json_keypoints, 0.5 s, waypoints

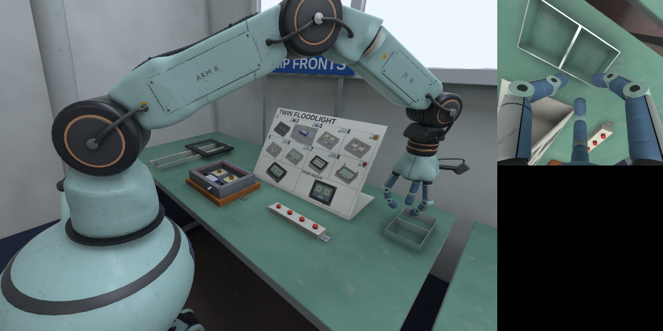R 577 -283 96, 4 -1 -100, -100 -7 -3, 36, tips 0 -26 147, 22 13 147, -22 13 147. Base. Camera -64 -452 450, 55 73 -41, 80 -60 -1
{"arm": {"points": [572.3, -281.1, 215.7, 604.5, -280.5, 96.7, 548.8, -284.6, 94.8], "thumb": [0.0, -26.3, 146.9], "index": [22.4, 13.1, 147.1], "middle": [-22.3, 12.7, 146.9]}, "base": [0.0, 0.0, 0.000]}

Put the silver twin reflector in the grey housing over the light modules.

{"arm": {"points": [602.2, -299.1, 170.6, 636.4, -299.9, 52.3, 580.8, -304.1, 49.4], "thumb": [0.0, -26.4, 146.9], "index": [22.1, 13.2, 147.2], "middle": [-22.5, 12.7, 146.9]}, "base": [-0.1, 0.0, 0.000]}
